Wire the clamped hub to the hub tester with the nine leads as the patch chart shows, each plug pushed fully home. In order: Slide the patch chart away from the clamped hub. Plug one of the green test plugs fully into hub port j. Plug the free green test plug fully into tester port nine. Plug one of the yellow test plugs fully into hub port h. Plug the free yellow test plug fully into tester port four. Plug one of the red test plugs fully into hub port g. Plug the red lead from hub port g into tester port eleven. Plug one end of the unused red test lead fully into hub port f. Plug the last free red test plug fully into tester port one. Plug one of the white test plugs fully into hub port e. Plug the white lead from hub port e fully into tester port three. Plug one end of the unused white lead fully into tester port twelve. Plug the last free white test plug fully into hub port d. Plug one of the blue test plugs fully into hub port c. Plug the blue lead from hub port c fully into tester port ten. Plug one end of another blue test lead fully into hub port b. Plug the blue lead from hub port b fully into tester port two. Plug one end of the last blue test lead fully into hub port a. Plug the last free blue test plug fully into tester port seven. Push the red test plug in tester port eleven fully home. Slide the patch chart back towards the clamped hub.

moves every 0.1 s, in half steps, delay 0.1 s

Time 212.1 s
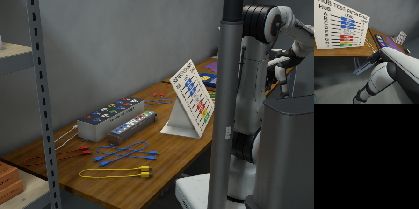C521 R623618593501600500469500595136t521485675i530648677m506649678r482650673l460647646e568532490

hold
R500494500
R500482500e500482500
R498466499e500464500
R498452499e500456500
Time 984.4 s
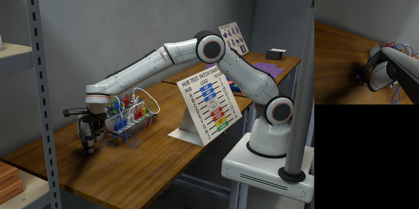C521 R431663559501600499461501592004t521541677i532570675m508562606r486558594l470555585e543558543

R503502501497502499500i499498499
R504504499493502497500i499498499
R503504501491500497500
R504506499491498497500
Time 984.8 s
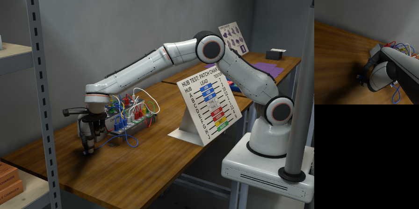C521 R431663559502600496462504592004t521541677i531570674m508562606r486558594l470555585e543559544

R504506499491500497500i499500500
R504504499i499501500
R504502499497500499500i499502500
Ri499502501
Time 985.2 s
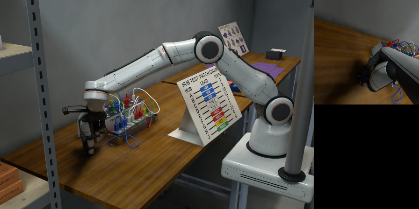C521 R431664558504600491462510592003t522541677i530570674m508562606r486557594l470555585e542559545

R504502499
hold
Ri500499500
Ri501498499
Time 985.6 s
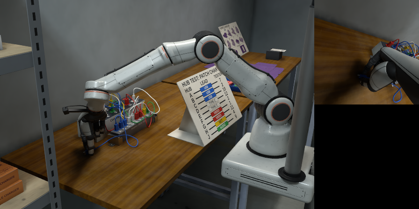C521 R431664558504599490462510592004t522542677i529571675m508562606r486558594l470555585e542559545

R503498501
hold
hold
hold
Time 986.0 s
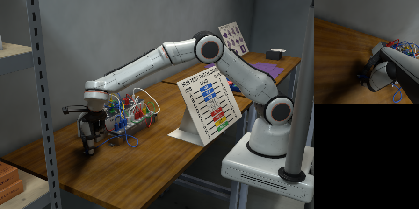C521 R431664558504599490462510592003t522541677i530570674m508562606r486557594l470555585e542559545

hold
Ri499501500
R503500498i499501501
Ri499501501
R506502498
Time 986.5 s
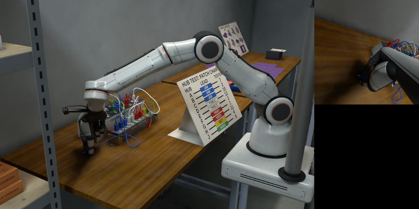C521 R431664558504599491462510592003t522542677i529571675m508562606r486558594l470555585e542559545

hold
R504502499i501499499
Ri501500499
hold
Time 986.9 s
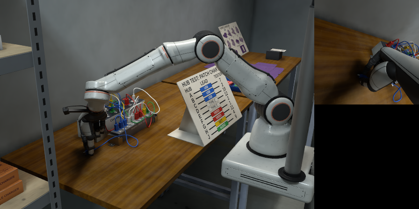C521 R431664558504599491462510592003t522542677i529571674m508562606r486558594l470555585e542559545

hold
Rt499503500i499502501
R503500501i493509504
R503498501i493508504
